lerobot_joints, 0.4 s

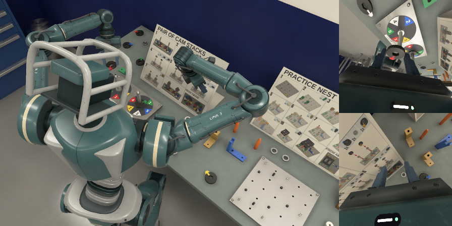R joints 136 60 -119 126 -88 99 119, 388 -315 205, 22 -37 -90, -86 -50 0, 47. L joints 108 23 -107 67 130 -102 59, 480 129 172, -42 -11 -90, 27 -96 -1, 49. Torso joints 329. Base. Camera -376 -334 1038, 58 12 -81, 20 -98 0
{"right_j1.pos": 135.9, "right_j2.pos": 59.8, "right_j3.pos": -119.4, "right_j4.pos": 126.2, "right_j5.pos": -88.3, "right_j6.pos": 99.5, "right_j7.pos": 118.5, "right_grip.pos": 43, "left_j1.pos": 107.6, "left_j2.pos": 23.4, "left_j3.pos": -107.0, "left_j4.pos": 67.4, "left_j5.pos": 130.2, "left_j6.pos": -102.1, "left_j7.pos": 58.8, "left_grip.pos": 44, "t1.pos": 328.9, "forward.pos": 0.0, "left.pos": 0.0, "turn_left.pos": 0.0}

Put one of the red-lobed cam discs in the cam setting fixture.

{"right_j1.pos": 137.7, "right_j2.pos": 82.6, "right_j3.pos": -122.2, "right_j4.pos": 125.4, "right_j5.pos": -102.8, "right_j6.pos": 104.8, "right_j7.pos": 99.8, "right_grip.pos": 43, "left_j1.pos": 106.5, "left_j2.pos": 23.1, "left_j3.pos": -106.3, "left_j4.pos": 73.9, "left_j5.pos": 129.7, "left_j6.pos": -99.0, "left_j7.pos": 60.2, "left_grip.pos": 36, "t1.pos": 329.3, "forward.pos": 0.2, "left.pos": 0.0, "turn_left.pos": 0.0}
